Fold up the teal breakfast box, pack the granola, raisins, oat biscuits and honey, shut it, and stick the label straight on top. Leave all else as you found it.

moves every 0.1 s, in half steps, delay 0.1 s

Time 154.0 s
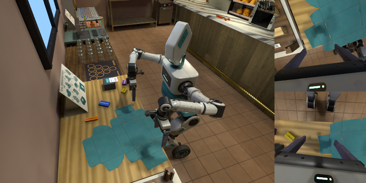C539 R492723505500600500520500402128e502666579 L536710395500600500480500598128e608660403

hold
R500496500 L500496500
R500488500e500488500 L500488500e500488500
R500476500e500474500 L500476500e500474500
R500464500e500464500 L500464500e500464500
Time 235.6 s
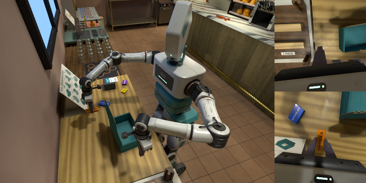C539 R418726466499600500526500403033e462647524 L507706363500600500459500591000e580636345

R601498523501496497500
R602500525501494497500
R604502524e509486551
R602502520499496498500e509486542
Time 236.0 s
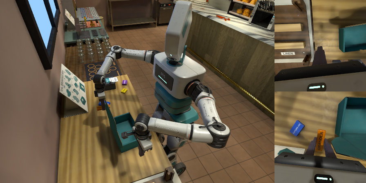C539 R440724471499600500530500404033e462642539 L507707363500600500459500591000e580636345

R603500512501494497500
R600500497501494497500
R585502465501494497500
R567502431501494497500
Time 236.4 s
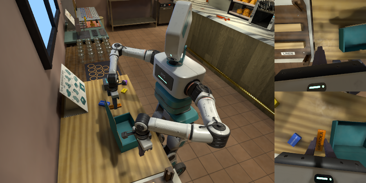C539 R462725472499600500533500406033e464640546 L507706363500600500459500591000e580636345

R553502411499494498500
R545500404499496498500e497498400
R541500404500496500500e504496396
R539498404500494500500
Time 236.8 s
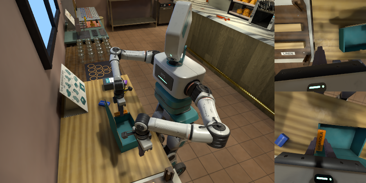C539 R473725452500600501537501407033e462640527 L507706363500600500459500591000e580636345

R540502406
R536506412497496499500
R525516440
R513524467498498501500
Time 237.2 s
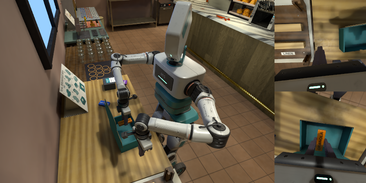C539 R481726433500600501540501408033e465642506 L507706363500600500459500591000e580636345

R503518488
R501506497
hold
hold
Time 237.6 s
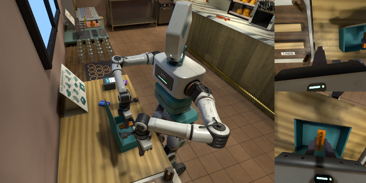C539 R482729430500600500541500409033e467644501 L507706363500600500459500591000e580636345

hold
R496524497
R494552496
R495574498
